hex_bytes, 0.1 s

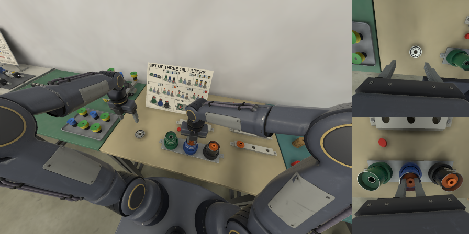R 80 527 287, 0 100 0, 99 0 -16, 21. L -241 470 381, 0 100 0, 97 0 -25, 77. Base. Camera 621, 0 77 64, 100 0 0

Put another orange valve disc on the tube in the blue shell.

800800800800800800AC68008008008008008004DA800800800
